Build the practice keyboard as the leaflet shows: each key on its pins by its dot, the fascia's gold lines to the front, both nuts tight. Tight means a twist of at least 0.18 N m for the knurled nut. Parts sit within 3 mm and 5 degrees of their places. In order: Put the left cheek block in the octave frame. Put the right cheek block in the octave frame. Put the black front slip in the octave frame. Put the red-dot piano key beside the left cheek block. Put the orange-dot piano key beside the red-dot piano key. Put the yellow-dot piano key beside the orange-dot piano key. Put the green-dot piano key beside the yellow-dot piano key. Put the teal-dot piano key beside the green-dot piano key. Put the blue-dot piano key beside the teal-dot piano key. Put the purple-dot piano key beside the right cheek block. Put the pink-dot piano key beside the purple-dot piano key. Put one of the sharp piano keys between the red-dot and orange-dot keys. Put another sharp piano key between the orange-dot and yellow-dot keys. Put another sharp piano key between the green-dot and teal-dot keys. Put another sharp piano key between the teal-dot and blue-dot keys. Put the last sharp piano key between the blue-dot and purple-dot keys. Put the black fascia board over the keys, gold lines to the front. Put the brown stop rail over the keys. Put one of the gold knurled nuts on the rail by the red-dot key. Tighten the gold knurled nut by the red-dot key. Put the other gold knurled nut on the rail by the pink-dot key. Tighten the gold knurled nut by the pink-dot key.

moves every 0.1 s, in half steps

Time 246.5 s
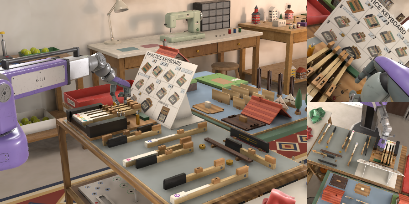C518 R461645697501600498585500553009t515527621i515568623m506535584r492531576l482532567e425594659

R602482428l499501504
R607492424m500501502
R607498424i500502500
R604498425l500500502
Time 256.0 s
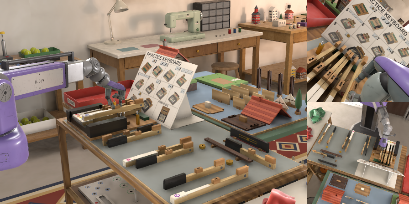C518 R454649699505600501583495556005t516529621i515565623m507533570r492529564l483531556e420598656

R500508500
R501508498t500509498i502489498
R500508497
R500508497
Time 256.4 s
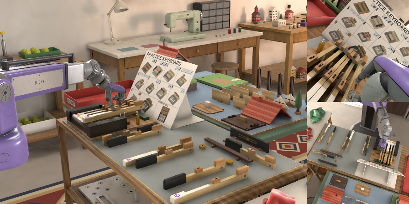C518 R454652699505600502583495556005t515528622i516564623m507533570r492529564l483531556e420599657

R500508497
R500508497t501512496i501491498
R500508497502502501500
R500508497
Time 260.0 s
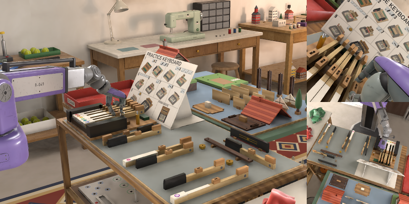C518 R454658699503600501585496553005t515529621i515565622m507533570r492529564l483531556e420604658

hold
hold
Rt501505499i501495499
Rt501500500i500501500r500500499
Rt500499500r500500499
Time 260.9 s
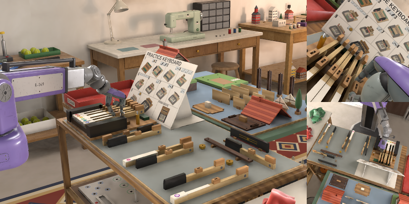C518 R454658699503600501585496553008t515527621i515567622m507533570r492529564l483531556e420604658

Rt500495500i500502500
Ri500501500
Ri500499500
R501488496t500498501
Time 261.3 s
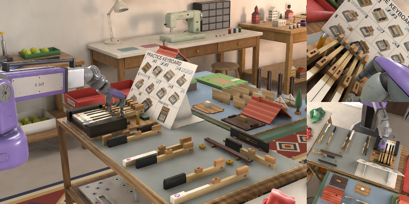C518 R454658699503600501585496553013t515523621i516569622m507533571r492529565l482531557e420604658

R501468496
R513458477i499502500m500500505r500500503l500500502
R533460442i499504500m500501507r500501507l500500505
R552470413m499502510r500501506l500500510
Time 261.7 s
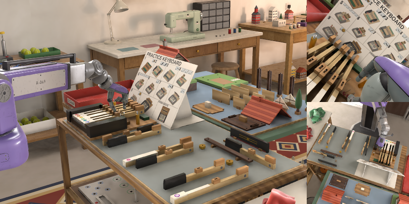C518 R457651694503600502585496553015t515522622i515570623m507533575r492529568l482531559e423598652

R561482398499500502500i500503500r499502509l500500510
R564492392m500501503r500501503l500500506
R565496390m500501503r500501503l500500504
R567498387i500501500m500501503r500501502l500501502
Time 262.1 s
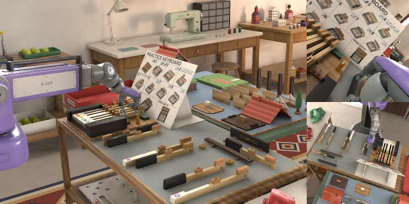C518 R472649668502600501585497553017t515522622i515573623m507535582r492531576l482531568e433596633

R566498389l500501502
R565498390m500501503r499500502l500501502
R565500390499500502500m500501503
R566500389
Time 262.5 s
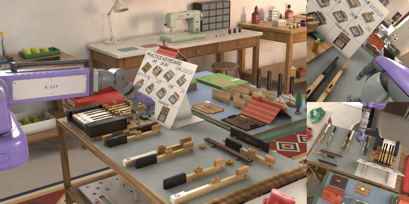C518 R485649648502600501584498553018t515522622i515574623m507536585r491531578l482532570e444596613

R565498390
R566498389
R566498389
R565498390
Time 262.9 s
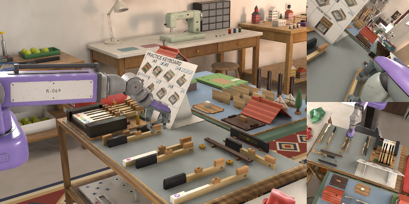C518 R501649621501600502584498554018t515522622i515574623m507536586r491531578l482532570e455596594

R565498390
R565500390497502500500
R566500389
R565498390
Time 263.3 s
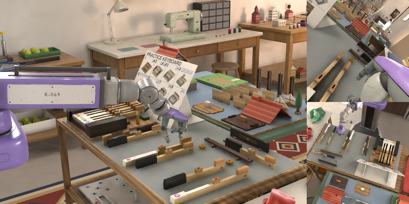C518 R515649598501600501585499553018t515522622i515574623m507536586r491531578l482532570e467596576

R565498390
R565498390
R565498390499500502500
R564498392
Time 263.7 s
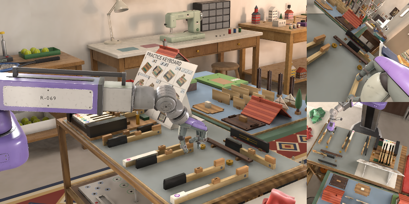C518 R529648575500600501585499553018t515522622i515574623m507536586r491531578l482532570e481596557

R564500395
R559504401
R553508409
R539518432
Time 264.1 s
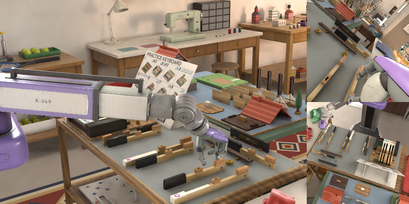C518 R541650554500600501585500553018t515522622i515574623m507536586r491531578l482532570e494597540

R523528459
R509526482
R501512496
hold
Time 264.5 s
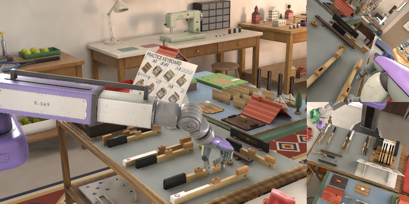C518 R544654551500600501585500553018t515522622i515574623m507536586r491531578l482532570e497601535

R499500502
hold
hold
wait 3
R499516502
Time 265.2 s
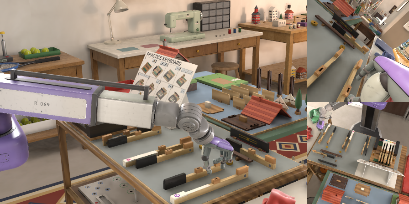C518 R544655551500600500585500553018t515522622i515574623m507536586r491531578l482532570e497601536

R499534502
R500540500
R498538499
R498524499
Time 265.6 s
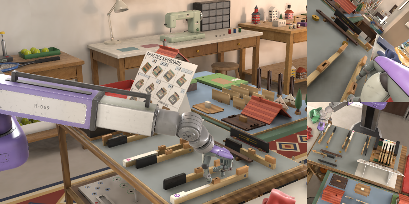C518 R544663551500600500585500553018t515522622i515574623m507536586r491531578l482532570e498608536

hold
hold
Rt500502500i500501500
Rt500505500i500498500
hold
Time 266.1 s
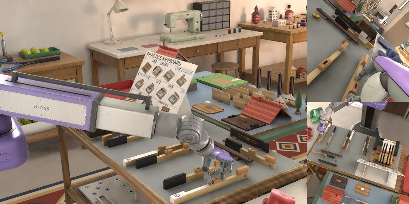C518 R544664551500600500585500553017t515523622i515574623m507536586r491531578l482532570e498609536

Rt500504500
Rt500504500i500498500
Rt500504500i500498500
Rt500504500i500498500
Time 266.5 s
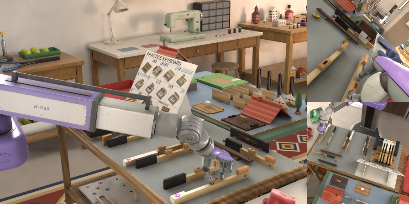C518 R544664551500600500585500553010t515529622i515571623m507536586r491531578l482532570e498609536

Rt500504500
Rt500504500
Rt500504500i500499500
Rt500499500
Rt500502499i500501500
Rt500506498i500496500m500500498r500500497l501500499
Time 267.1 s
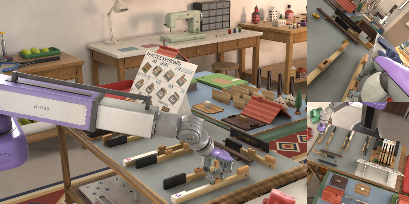C518 R544664551500600500585500553007t515531622i515571623m507536586r491531578l482532570e498609536

Rt501511496i501492499m500498496r501499496l502499496
Rt501511496i501490498m500498496r501499496
Rt501512496i501489498m500498496r500499496l502499496
R499496502m500498496r500499496l501499496
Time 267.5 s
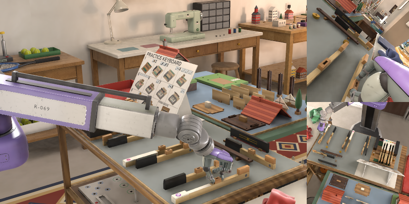C518 R544664551500600500585500553003t515534621i515570623m507534582r492530575l483531566e498609536

R499482502t501511497m500498496r500499496l501499496
R498466499m500499496r500499496l501500496
R498448499t501510497i502488498m500499496r500499496l501500497
R498438499m500499496r500499496l501500497
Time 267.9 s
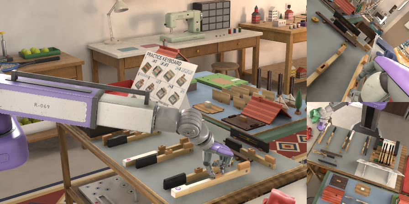C518 R544657551500600500585500553002t515534622i515571623m507533578r492529570l484530561e497604536

R500444500m500499496r500499496l500500498
R500456500m500499496r500499496
R500474500
Rm500500497r500500497l500501499
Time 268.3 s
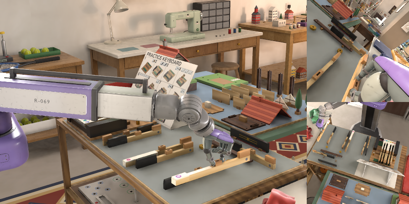C518 R544648551500600500585500553001t515534622i516571623m507531573r492528567l483530558e497596536

hold
hold
R494482508m500501498r500501498
R488466521
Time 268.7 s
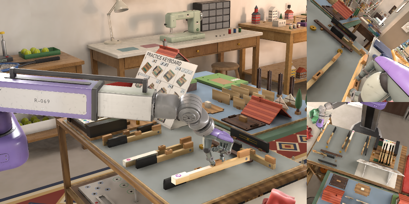C518 R544648551500600500585500553002t515534622i516571623m507532571r492528565l483531557e497595536

R476462550
R463468575
R454480596
R449490605
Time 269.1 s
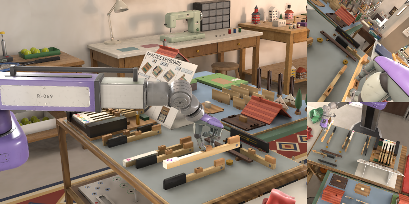C518 R537641566500600500585500553002t515534622i516571623m507532570r492529565l483531557e490590549

R447496611
R447496611
R445498610
R444498609
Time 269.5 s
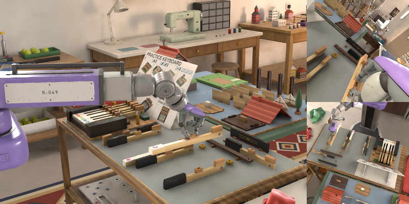C518 R527640587500600500585500553002t515534622i516571623m507532570r492529565l483531557e479589568

R441498609503500500500
R441498606
R442498605
R438498606501498498500
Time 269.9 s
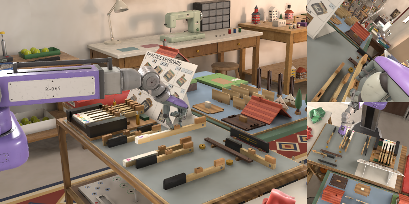C518 R513641614501600500585499553002t515534622i516571623m507532570r492529565l483531557e467589587

R437498604
R436498602503500500500
R436498602
R434498601
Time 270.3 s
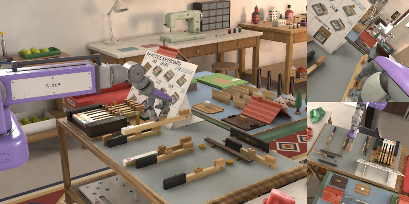C518 R499641636502600501585498553002t515534622i516571623m507532570r492529565l483531557e455590605

R430498600
R428498596
R426498595
R425498596503500500500
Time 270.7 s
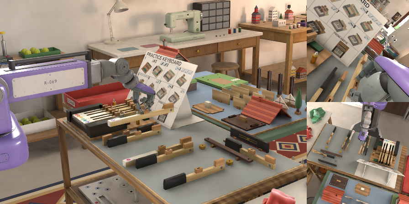C518 R484641658502600501585498553002t515534622i516571623m507532570r492529565l483531557e443590622

R425498594
R425498594
R429500589
R431502583
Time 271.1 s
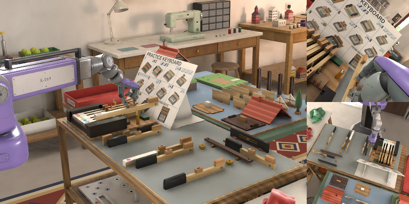C518 R468641678502600501585497553002t515534622i516571623m507532570r492529565l483531557e431590639

R437506575503498500500
R450512562
R469522539
R483528517
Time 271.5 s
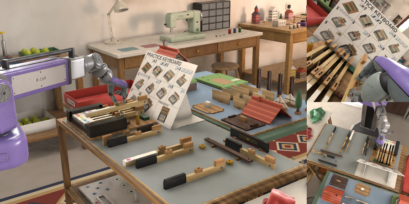C518 R457644692503600502585497553002t515534622i516571623m507532570r492529565l483531557e423593651

R495518503
hold
hold
R500498497
